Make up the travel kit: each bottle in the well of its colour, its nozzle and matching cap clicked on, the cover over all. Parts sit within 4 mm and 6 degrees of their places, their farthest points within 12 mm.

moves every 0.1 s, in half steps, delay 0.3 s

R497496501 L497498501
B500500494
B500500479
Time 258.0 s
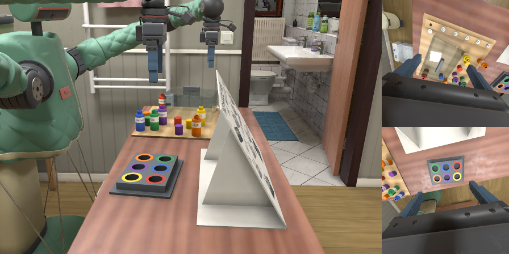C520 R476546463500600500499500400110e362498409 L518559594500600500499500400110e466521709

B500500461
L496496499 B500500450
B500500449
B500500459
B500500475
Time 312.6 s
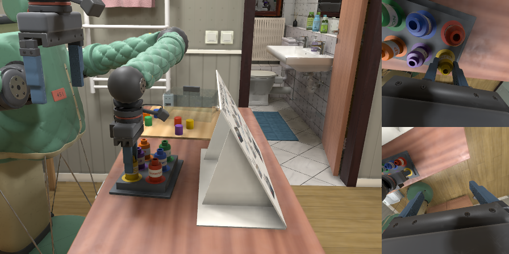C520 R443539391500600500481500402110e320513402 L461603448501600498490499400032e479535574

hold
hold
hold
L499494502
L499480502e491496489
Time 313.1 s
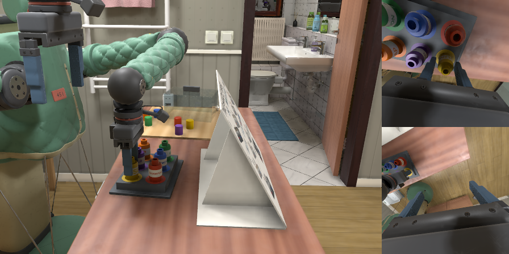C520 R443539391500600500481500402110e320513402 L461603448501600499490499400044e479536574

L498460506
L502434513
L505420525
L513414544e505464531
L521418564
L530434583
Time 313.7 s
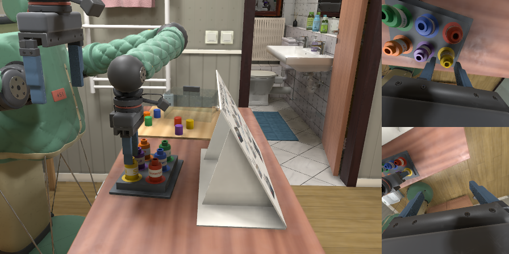C520 R443539391500600500481500402110e320513402 L461594449501600499490499400044e479531575

L537452592500500500485
L542462598e528488581
L544468598e524488580
L545468595e523494579
L549468596502500501500e521496578
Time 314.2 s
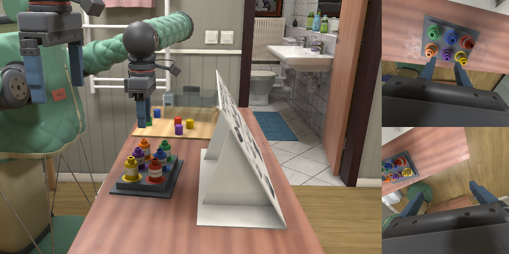C520 R443539392500600500481500402110e320513402 L469577468501600498490498401043e484522593

L553468595
L556468592
L557470588
L561470585e509502568
L563468584e504498564
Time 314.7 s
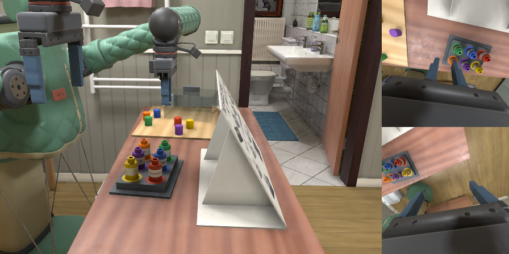C520 R443539392500600500481500402110e320513402 L482570493501600498490499401029e490518618

L567466585
L569472584502500501500
L571478580
L576492577e505516550
L575512573e506522546
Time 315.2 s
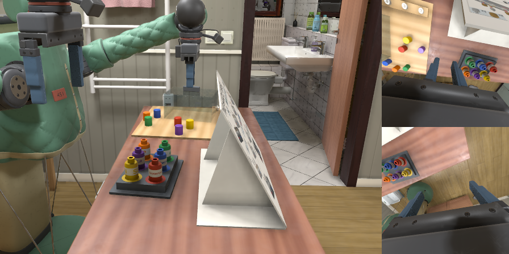C520 R443539392500600500481500402110e320513401 L500562515501600499490499400029e492518640

L567536564e509534537
L558560555e512544529
L548578541e515550520
L536592531e517556514
L522600522e517558506
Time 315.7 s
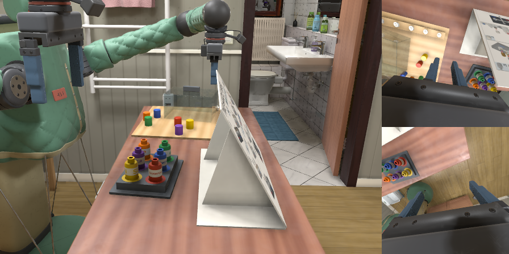C520 R443539392500600500481500402110e320513401 L519566534500600499490499400029e493522656

L514600515e515556501
L508590509e514554496
L503576505e512544489
L501556504
L499538504
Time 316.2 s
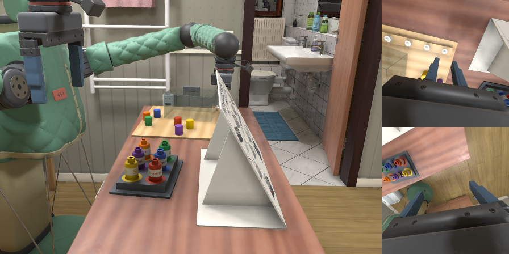C520 R443539392500600500481500402110e320513401 L527592540500600500490500400029e496535663

L499518502
hold
hold
hold
L497506503
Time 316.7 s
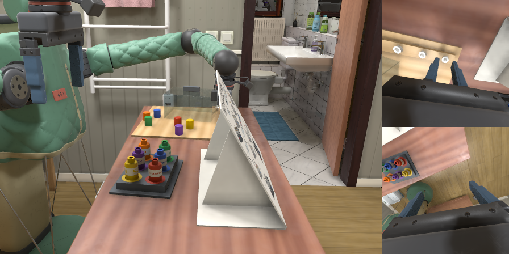C520 R443539392500600500481500402110e320513401 L528604540500600500490500400029e498542664

L497516503
L497524503
L497524501
L497518501
L497510501
hold
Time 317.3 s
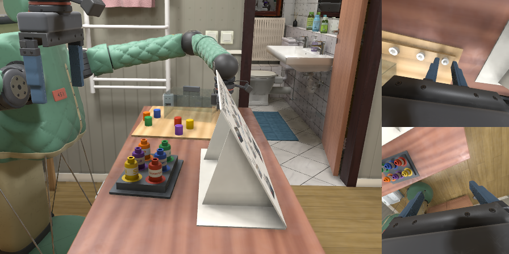C520 R443539392500600500481500402110e320513401 L527608540500600500490500400029e498544664

hold
L499496502500502500470
hold
hold
hold
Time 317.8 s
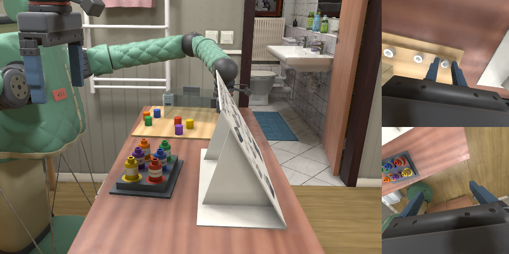C520 R443539392500600500481500402110e320513401 L527610540500600500490500400029e499546663

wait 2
L497494503
L497480503
L497460501e500486487
L497436501e497468484
L496418501
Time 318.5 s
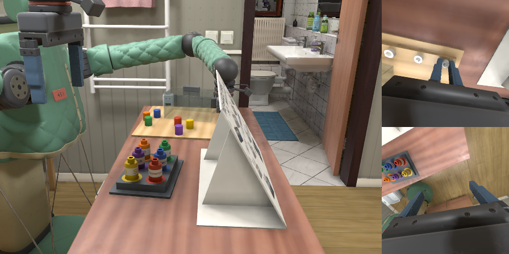C520 R443539392500600500481500402110e320513401 L527610540500600500489500401016e499546663

L492402498
L489394494
L484388491e492452474
L477392486e490446467
L466398476
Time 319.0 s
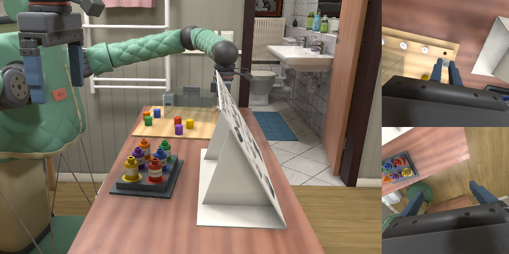C520 R443539392500600500481500402110e320513401 L527593540500600500489500401016e497537663

L456408469
L447430457
L439454448
L431480435e500482430
L430504431e500490429
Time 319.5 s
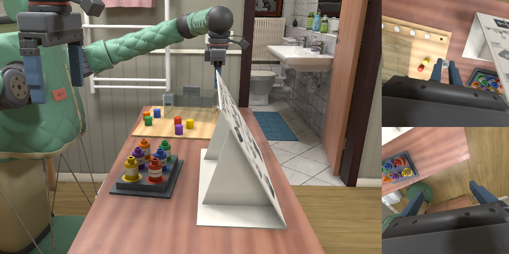C520 R443539392500600500481500402110e320513401 L519567534500600500489500401016e494524658

L430524424e503502421
L436534424e504512417
L439540421e504516411
L442542420e503520408
L446542419e499522407
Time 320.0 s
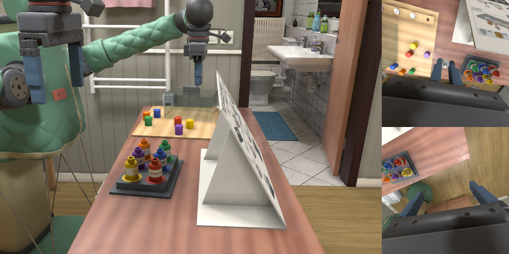C520 R443539391500600500481500402110e320513401 L502563517500600500489500401016e493518643

L451542419e496524404
L454544416e493528399
L459544419e491530405
L467546428e491532413
L475544441e491530425
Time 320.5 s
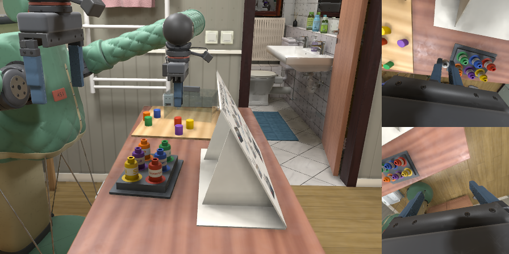C520 R443539392500600500481500402110e320513401 L488575495500600500489500401016e492522621

L483534463
L490524484
L496510499
hold
hold
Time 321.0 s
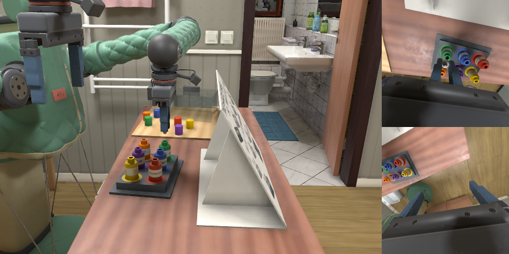C520 R443539391500600500481500402110e320513402 L480587477500600500489500401016e490527604

hold
L502504501
L504510501500498500500
L501512503
L499510502
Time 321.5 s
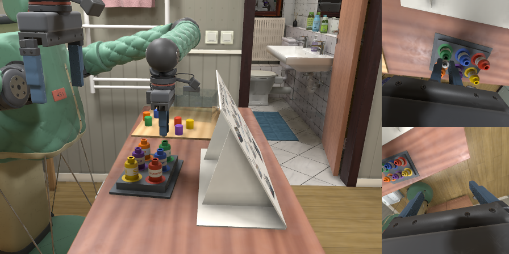C520 R443539392500600500481500402110e320513402 L480589476500600500489500401016e490528603

L497508501
L497508503
hold
L499504504
hold
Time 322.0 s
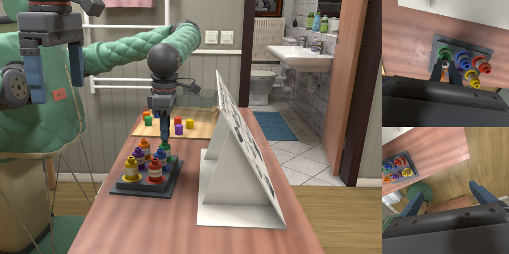C520 R443539392500600500481500402110e320513402 L481592476500600500490500400016e491530603

hold
L499506502
L499510502
L499514502
L499516502
L499518502
L499520502
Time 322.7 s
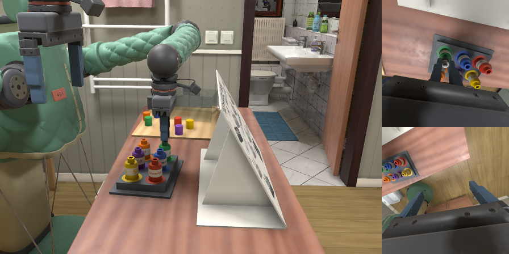C520 R443539392500600500481500402110e320513402 L481593476500600500490500400016e491530603

L499522502
L499518502
L497518503
L497520503
hold
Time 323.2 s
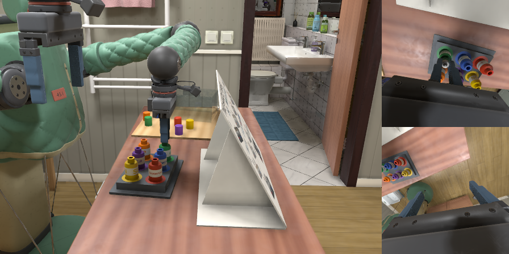C520 R443539392500600500481500402110e320513401 L481594476500600500490500400016e491531602

hold
L499510502
L497500501
L497498503
L497498503500500500513
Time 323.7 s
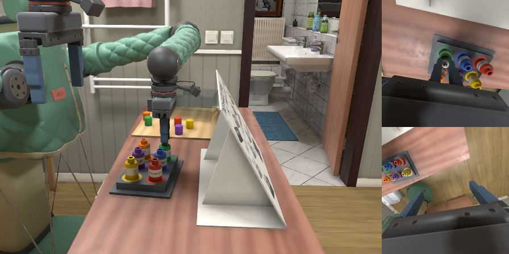C520 R443539392500600500481500402110e320513401 L481594476500600500490500400016e491531603

hold
hold
hold
L499494504
L498480506e494492492
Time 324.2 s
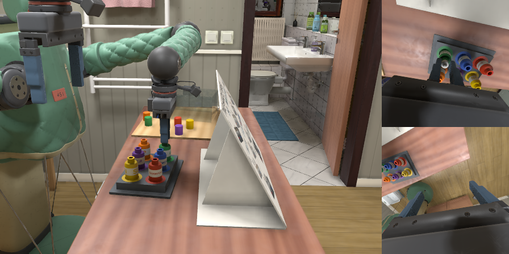C520 R443539391500600500481500402110e320513402 L481594476500600500490500400029e491531602

L498462512
L498452531
L499450554
L503462581
L509478602e516492585
